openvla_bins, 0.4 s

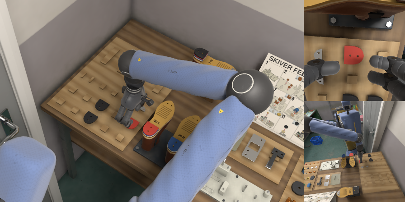R -79 58 1560, -7 59 80, -54 66 -53, 48, tips 0 -36 158, 15 34 160, -15 35 160. Base. Camera 1384, 8 -59 -81

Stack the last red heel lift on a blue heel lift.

124 137 148 128 128 128 81 128 128 128 128 128 128 128 128 128 128 128 128
